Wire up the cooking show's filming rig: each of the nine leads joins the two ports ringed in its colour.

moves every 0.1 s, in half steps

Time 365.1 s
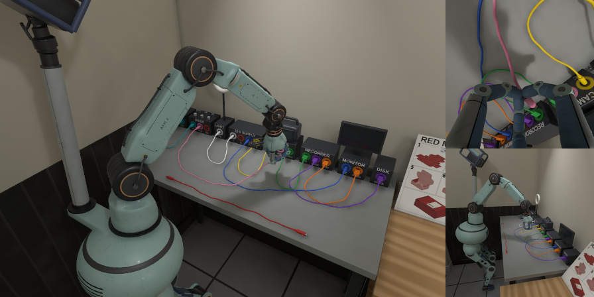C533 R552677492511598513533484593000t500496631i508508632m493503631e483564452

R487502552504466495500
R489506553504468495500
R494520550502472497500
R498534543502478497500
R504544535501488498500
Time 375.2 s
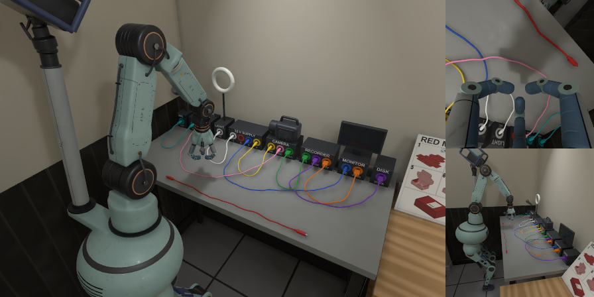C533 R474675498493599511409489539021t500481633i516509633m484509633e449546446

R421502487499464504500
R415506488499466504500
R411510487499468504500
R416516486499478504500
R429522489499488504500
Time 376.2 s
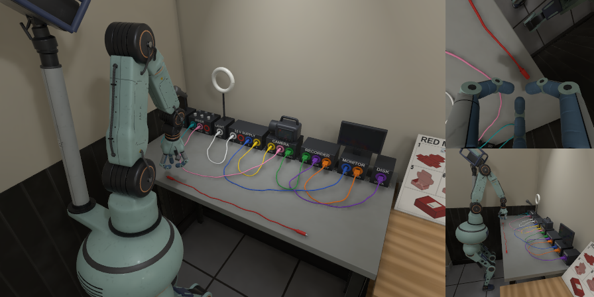C533 R444681493487599508402486513021t500481633i516509633m484509633e442545446

hold
hold
hold
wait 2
R500508500t500497500i503501500m497502500
R500520500501500498500
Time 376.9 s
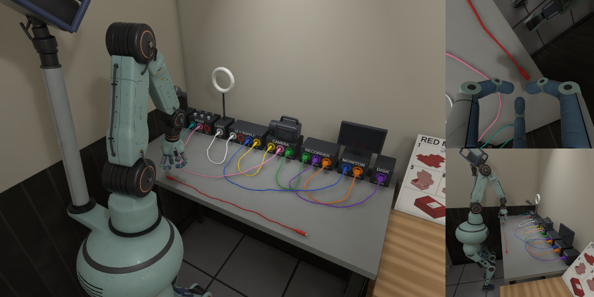C533 R444683493486599508402486512023t500480633i517510633m483510633e442545446

R500538500
R500552500501502498500
R500554500
R498544499
R500532497
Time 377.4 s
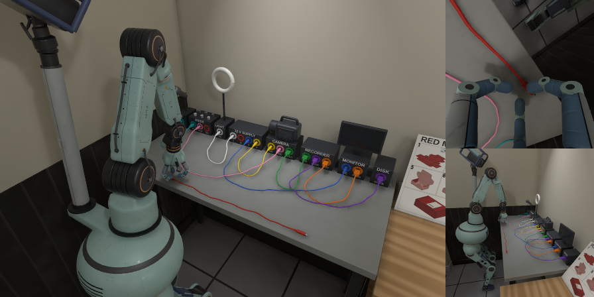C533 R444695493487599509402486513027t500478633i519510633m481511633e446551459

R500522497
R500516497
R498512496
R498510496
R498508499
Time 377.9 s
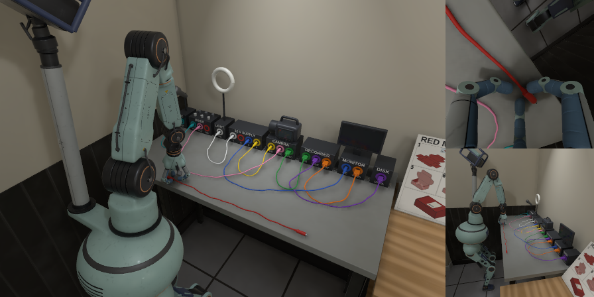C533 R444699493488599509402487513026t500480631i519510633m481511633e447554463

hold
hold
Rt500503503i496498500m505497500
hold
Rt500503502
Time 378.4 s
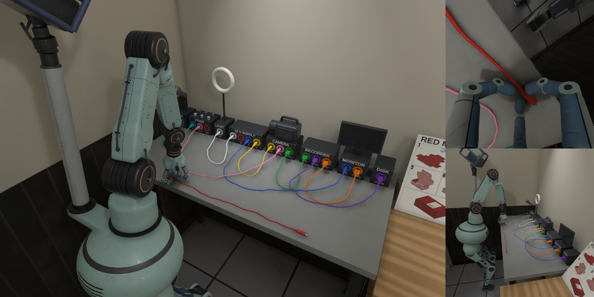C533 R444699492488599509402487513018t500484630i515509632m485509633e447554464

Rt500501502i496498500m505497499
Rt500501502i496498500m505497499
Ri496498501m504497500
Rt500501502i501500500m499500500
Rt500502502
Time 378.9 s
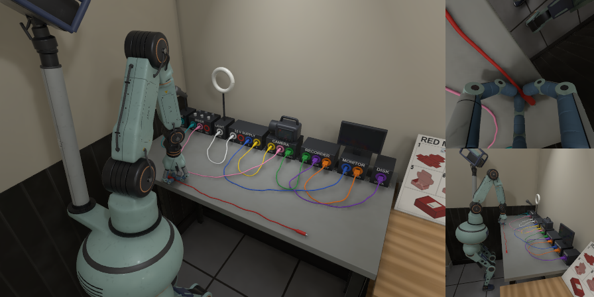C533 R444699492488599509402487513012t500487631i513507632m487506633e447554464

Rt500502502i502501500
Rt500502502m500501500
Rt500502502
Rt500502502
Rt500502502
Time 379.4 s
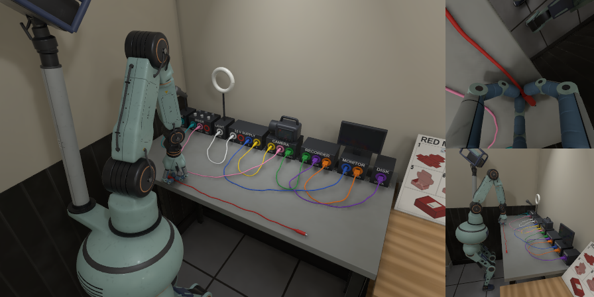C533 R444699492488599509402487513010t500492631i514508632m487507633e447554464

Rt500503502
hold
Rt500503502
Rt500503501
Rt500503501
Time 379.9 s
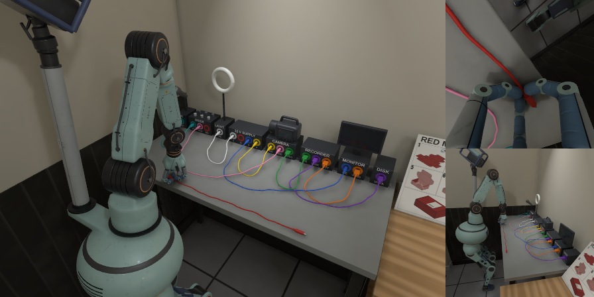C533 R444699492488599509402486513007t500497632i514508632m487507633e447554464

Rt500503498i494497497m507496496
Rt500512490i481489486m520489484
Rt500520481i472483472m528484470
Rt500521480i473483470m526485470
Rt500518484i477485477m522487477
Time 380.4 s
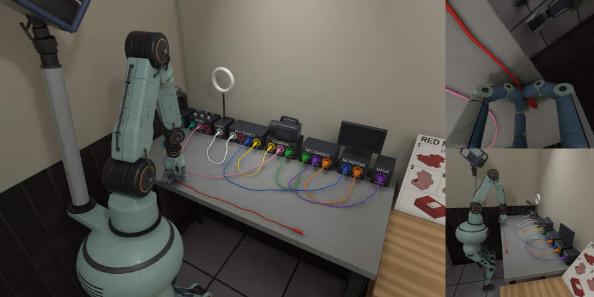C533 R443700493487599509402486513000t500499630i510508630m492505630e447554464

Rt500515487i480486481m520488481
hold
R500494503
R500486503
R503478502
R503468502
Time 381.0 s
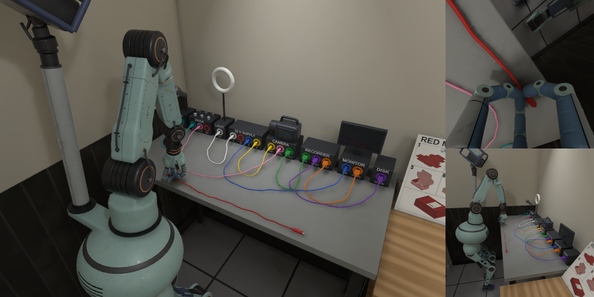C533 R444697493487599509402486513000t500499630i510508631m492505630e447552461

R500450503
R500436503
R500436500
R500444497t500518484i477485476m523486476
R498456496t500520481i475484472m525485472
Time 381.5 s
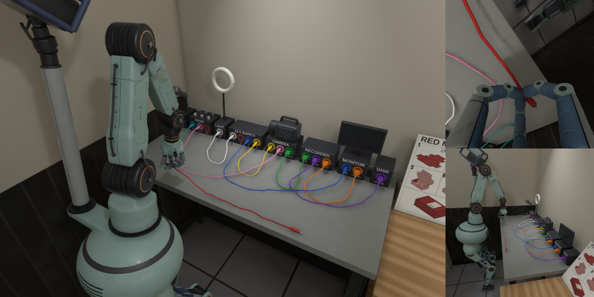C533 R444681493488599509402487513000t500499630i510508631m492505630e442545445

R497472498t500517485i478485478m522486478
R498484499t500516486i479486480m520487480
R498492499
Rt500516486m521487480
hold
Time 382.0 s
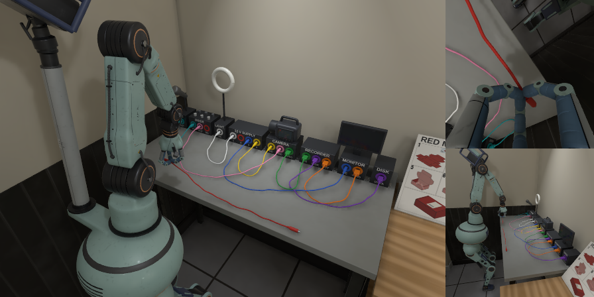C533 R443677492488599509402487513000t500499631i510508631m492505630e440543440

R500500500
hold
hold
R501500506500504500500
R503500512500510500500
R507500525500516500500
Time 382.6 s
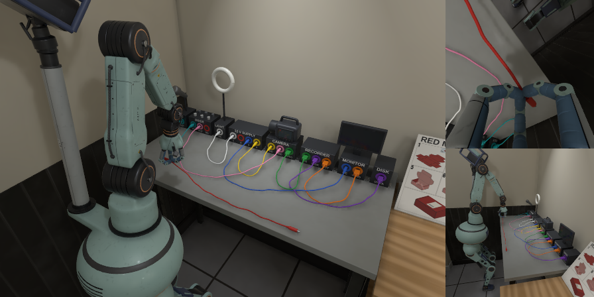C533 R444677494488599509403487518000t500499631i510508631m492505631e440543440

R509500536498522499500
R509500549498530499500
R512502555500536497500
R513502557500536497500
R512500555501536498500
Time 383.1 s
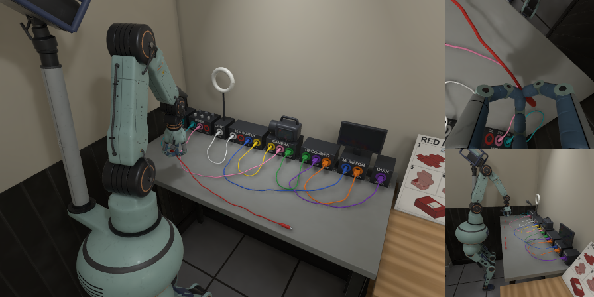C533 R447677508493599511412489547000t500499631i510508631m492505631e442546448

R511500557501538498500
R512500558501538498500
R514500559501538498500
R513502557501538498500
R512502555503536500500
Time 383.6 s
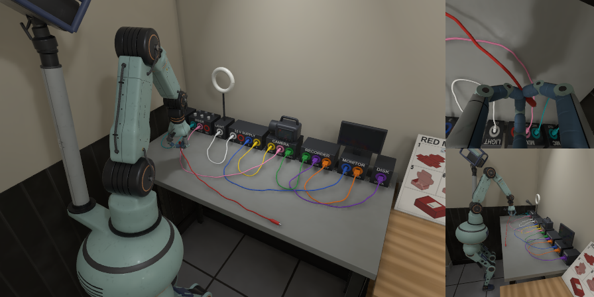C533 R451677524499599513435489575000t500499631i510508631m492505631e443550458

R511500557504536498500
R512500558504538498500
R513500557504538501500
R514500559506538499500
R513502557506536499500
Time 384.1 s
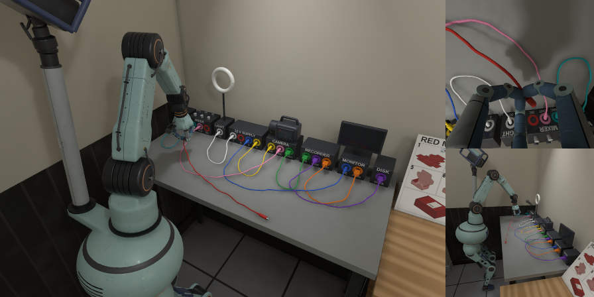C533 R454677540505599516464487592000t500499631i510508631m492505631e443555467

R512502558506536499500
R512500558506536499500
R512500558504538501500
R513504557506536502500
R515516555507532500500
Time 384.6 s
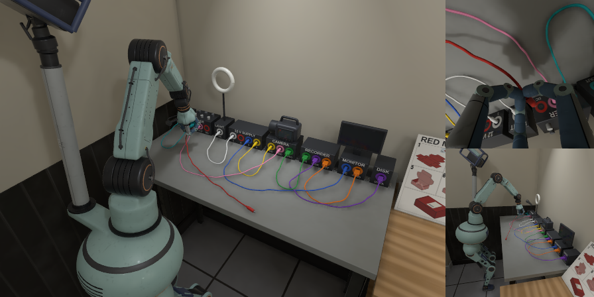C533 R458678556510598518498482598000t500499631i510508631m492505631e444562476

R515530551506526499500
R514542539503516500500
R513548527t500518483i476485475m523486475
R511540515503502500500m523486476
R509528509t500516486i479486480m521487480
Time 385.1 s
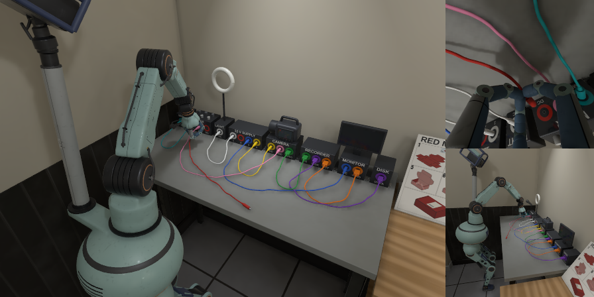C533 R461688565512597519508480598000t500499631i510507631m492505631e445572486

R504516505
R502510504i479486479
hold
Rm521487479
hold
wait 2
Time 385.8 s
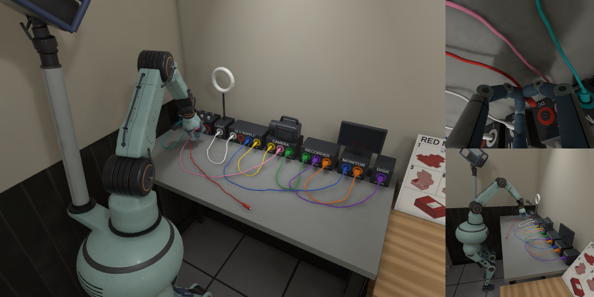C533 R462690565512597519508480598000t500499631i510507631m492505631e446574488

R504498508
R510498517498498499500
R517500524498496499500
R519498531498496499500
R519498531498496499500
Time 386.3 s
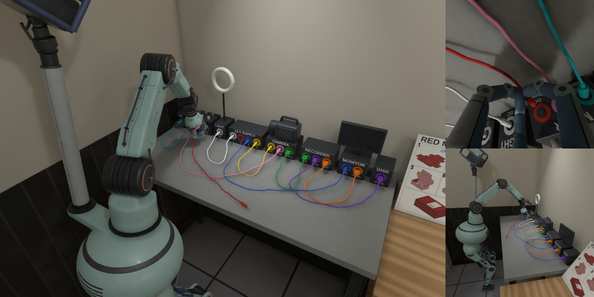C533 R465690570512598518506481598000t500499631i510507631m492505631e447577490

R517498527500496500500
R513498519
R509498511
R507500507
R505502506
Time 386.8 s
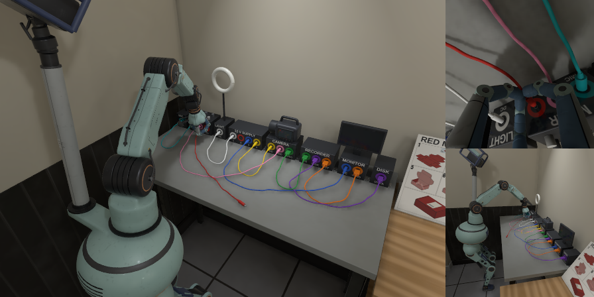C533 R468690575512598518504481598000t500499631i510507631m492505631e448581492

R504502505
R502502504
R502500504
R504500505
hold
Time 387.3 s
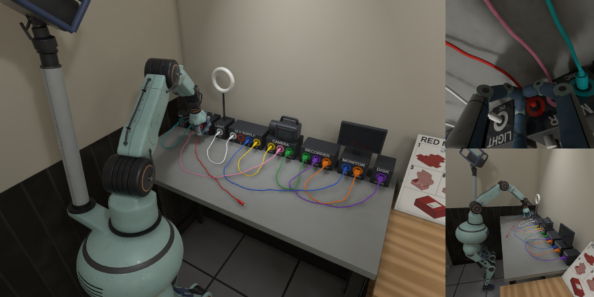C533 R469690576512598518504481598000t500499631i510507631m492505631e449582493

R502500504t500519483i476485475m523486475
Rt500521480i474483471m525485471
Rt500522477i472482467m527484467
hold
hold
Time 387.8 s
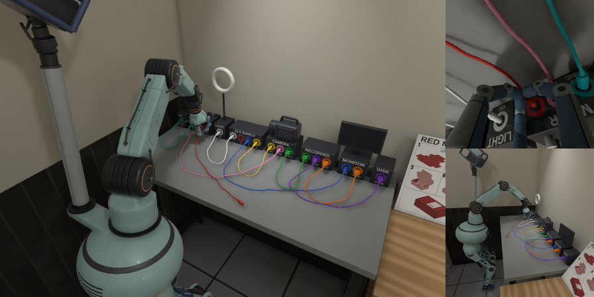C533 R469690576512598518504481598000t500499631i509507631m493505631e449582493

Rt500522478
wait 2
R504500505504500498500
R504500508508500496500
R504498508509500494500
R506498509509500494500
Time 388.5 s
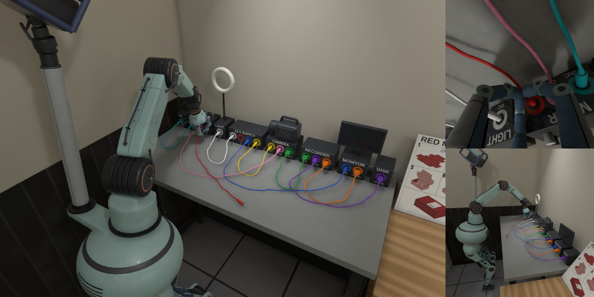C533 R469690577515596523503476597000t500499631i509507631m493505630e448581492

R506498512508500496500
R506498512506500495500
R508498513505500496500
R508500513505500496500t500521479i474484470m526485470
R508498513507500497500t500520482i476485474m524486474
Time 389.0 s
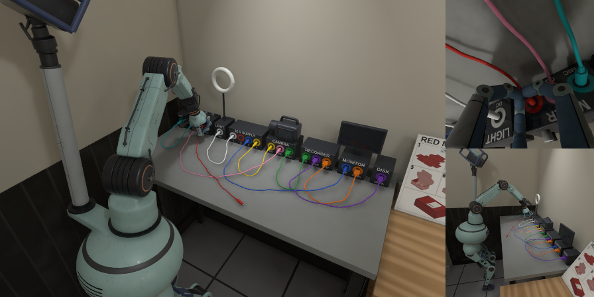C533 R470690578518594528502471596000t500499631i510507631m493504630e448580492

R509496514507500497500i475485473
R509496514t500521481i475484472m525486472
R511496515504502498500i474484471
Rt500522480m526486471
R509496514503500500500t500523479i473484470m526486470
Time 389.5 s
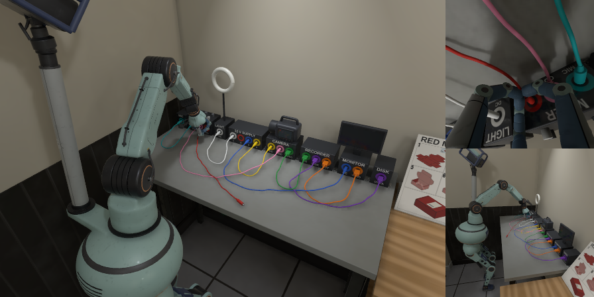C533 R470690579520593530502469595000t500498631i510506631m493503631e447580492

Ri473484469m526486469
Rt500523478i473484468m527485468
Ri472484467
Rt500524477m527485467
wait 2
R509498511
R507498507
R503498502
R501498498
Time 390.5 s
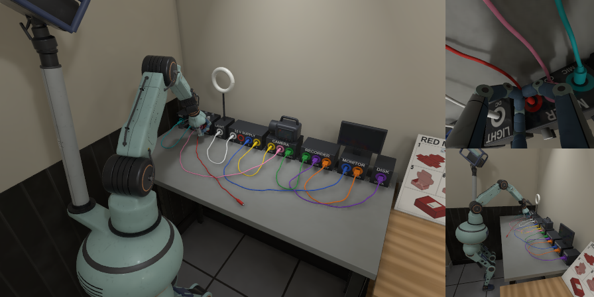C533 R470690578520593531502468595000t500498631i509506631m493504631e447579491

R500498497t500523478i473484468m527485468
R498498496t500521481i475484472m525486472
R498498496t500519483i477485475m523486476
Rt500517485i479486479m521487479
Rt500515488i481487483m519489483
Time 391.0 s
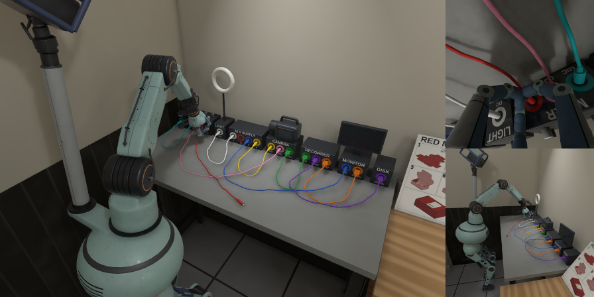C533 R470690578519593531502468595000t500499631i509507632m493505631e447578491

Rt500513490i484489486m516490486
Rt500511492i487491488m513492489
Rt500509494i489492491m511494492
Rt500506496i492494494m507495495
Rt500504498i496496497m504497498
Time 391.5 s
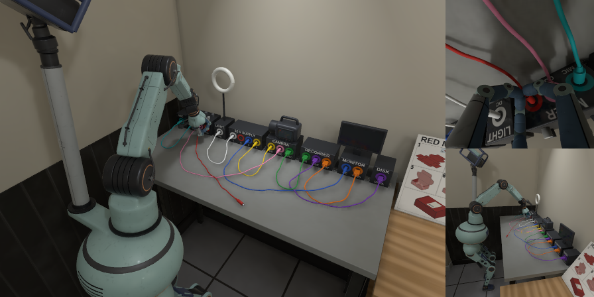C533 R470690578520593531502468595000t500499633i511508634m492505632e447578491

Ri495496496m504497497
Rt500499498i497497496m502498497
Rt500490499i501499498m497501499
Rt500484501i504501499m493503500
Rt500484501i504502499
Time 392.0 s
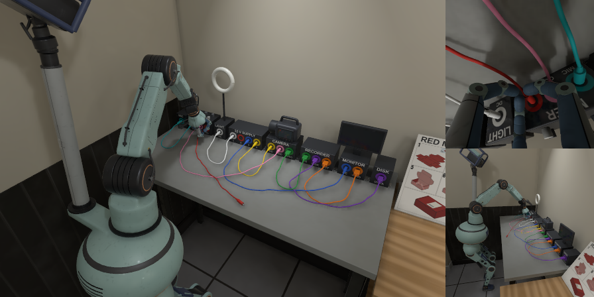C533 R470690578520593531502468595013t500487633i514508633m487507632e447578491

Rt500490500i504502500
Rt500497499i502501500
Rm499501500
R500498500
R498490496
R494480491
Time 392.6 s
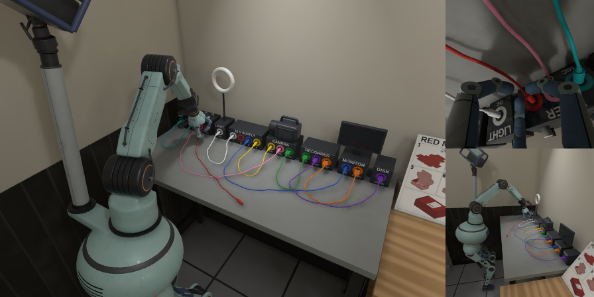C533 R470689577520593531502468595021t500481633i516509633m484509633e447577490

R490466483
R484454474
R482446457499504502500
R483446441499512504500
R498460432499522509500
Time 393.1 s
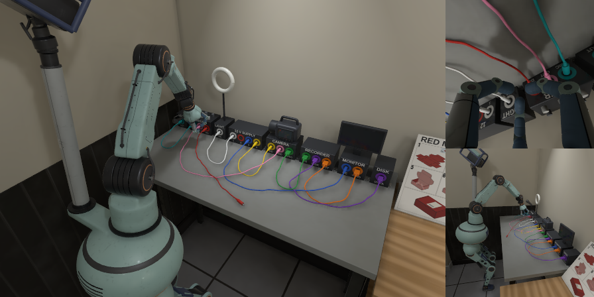C533 R466676568520593531506468594021t500481633i516509633m484509633e445566480

R515484432497530510500
R524496436497534510500
R526500437499536512500
R527500435499536512500
R527500435497536510500
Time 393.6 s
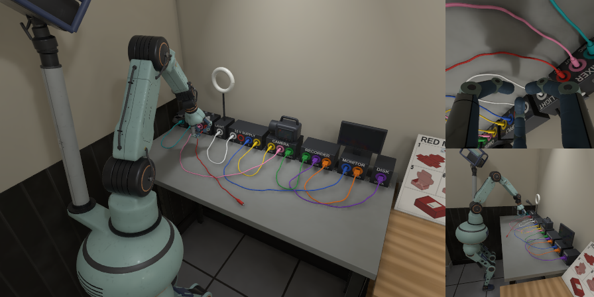C533 R471674549518595524538471588021t500481633i516509633m484509633e447558470

R526500437496536509500
R526500437496536509500
R526500437496536509500
R527500435497536508500
R526502437497536508500
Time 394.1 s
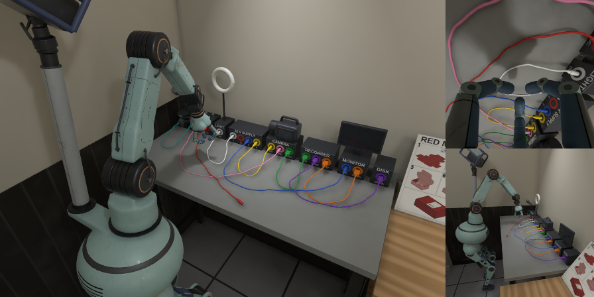C533 R479675531516597516568477570021t500481633i516509633m484509633e449554462

R526500437498536506500
R524500439498536506500
R526500437496536505500
R526502437495536506500
R527500438496536505500
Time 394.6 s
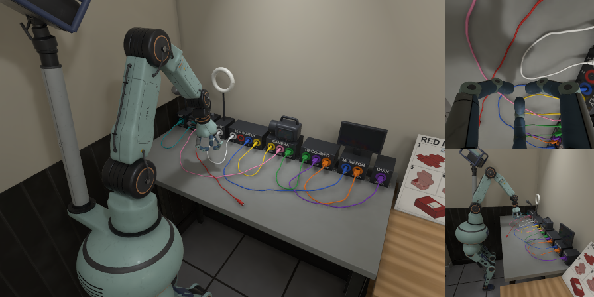C533 R486675514514599509589483543021t500481633i516509633m484509633e450550455

R527500438495536504500
R524500439496536502500
R526500437496538502500
R527500435496538502500
R526500437496536502500
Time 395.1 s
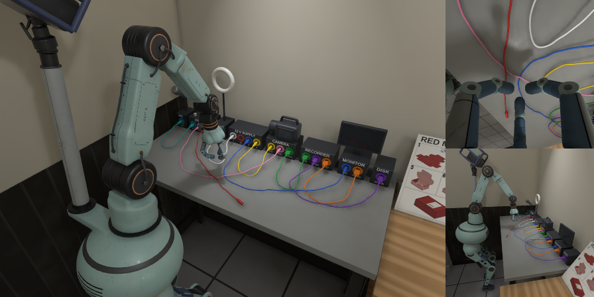C533 R493675497513599501599487510021t500481633i516509633m484509633e452548449

R526500437494536501500
R527500438494536501500
R526502437496536499500
R526502437496536499500
R527502435494536498500
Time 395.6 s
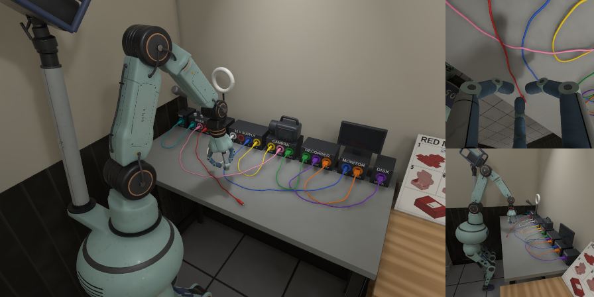C533 R500675479511599493596488476021t500481633i516509633m484509633e453547445

R530506428494536498500
R531512423495532496500
R529520429497520498500
R523524440497508500500
R516520457498502499500
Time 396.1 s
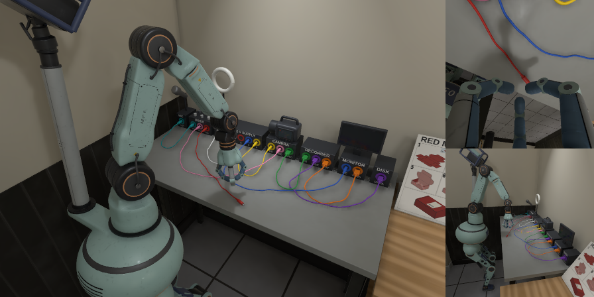C533 R508679460510599488588486455021t500481633i516509633m484509633e458548442

R510514473
R506508485
R503504492
R502502497
hold
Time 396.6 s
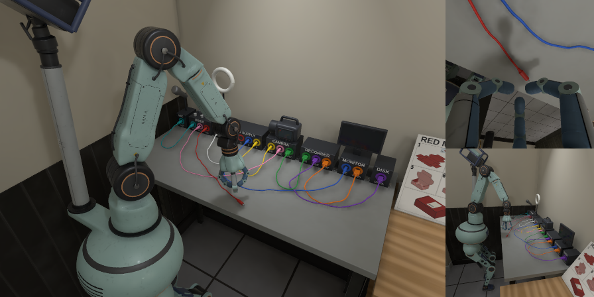C533 R510682455510599487588485455021t500481633i516509633m484509633e460548442

hold
hold
hold
R500508500t500497500i503502500m497502500
R500520500
R500538500i502501500
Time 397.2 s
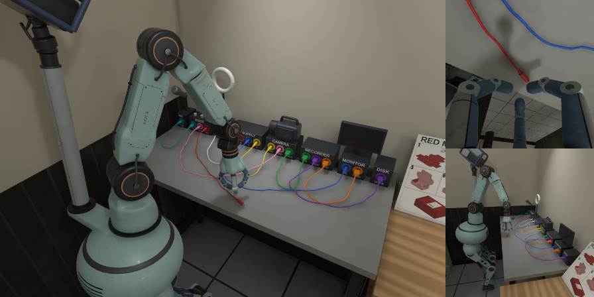C533 R510685455510599487588485455026t500479633i518511633m482511633e461549443

R501552498
R501554498502500501500
R501544498
R500532500
R498522499
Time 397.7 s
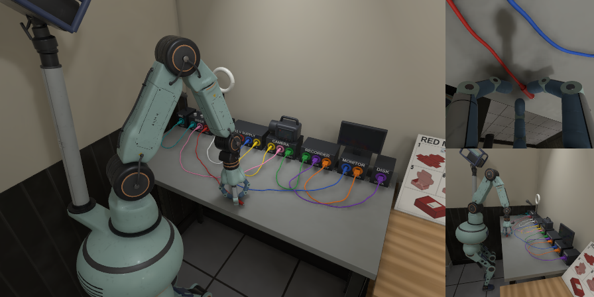C533 R510697455510599488588486455027t500478633i519511633m481511633e471555449

R500514500
R500514500
R500510500
R500506500
R500506500
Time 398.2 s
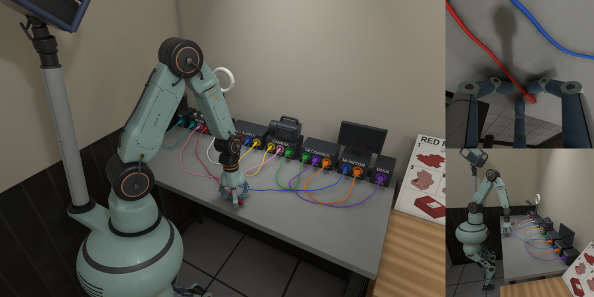C533 R510699455510599488588486455026t500480631i519511633m481511633e473557450

Rt500498502
Rt500498503
Rt500497504
Rt500502503i496498500m505497500
Rt500503502
Ri496498500
Rt500502502i496497500m505497500
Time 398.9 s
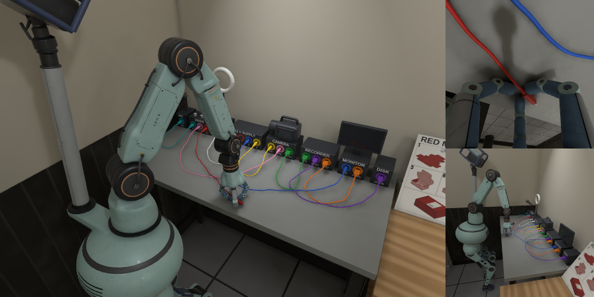C533 R510699455510599488588486455018t500484631i515509633m485509633e473557450

Rt500502502i496497500m505497500
Ri496498500m505497500
Rt500502502i500501500m501500500
Rt500503501i500501500m500500499
Rt500503501
